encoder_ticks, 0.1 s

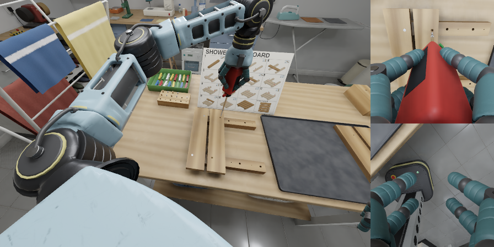R joints 65 80 -59 123 -90 97 -36, 388 -320 150, 0 1 -100, -20 -98 -1, 35, tips 19 -26 131, 19 26 131, -19 26 131, -19 -26 131. L joints 101 29 -85 69 -85 103 -21, 565 173 247, 0 -1 -100, 48 -88 1, 16, tips 21 16 129, 19 -16 130, -19 -15 129, -19 18 131. Torso joints 741. Base. Head 37 52. Camera 115 45 555, 49 38 -78, 61 -80 0
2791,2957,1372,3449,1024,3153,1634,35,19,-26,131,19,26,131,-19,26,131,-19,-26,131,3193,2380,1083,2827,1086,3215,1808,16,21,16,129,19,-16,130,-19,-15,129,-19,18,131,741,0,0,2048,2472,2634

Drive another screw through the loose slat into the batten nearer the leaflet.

2791,2957,1372,3449,1024,3153,1634,35,19,-26,131,19,26,131,-19,26,132,-19,-26,132,3188,2384,1081,2832,1083,3210,1808,1,18,-16,110,20,27,98,-18,28,91,-18,-27,100,741,0,0,2048,2472,2634
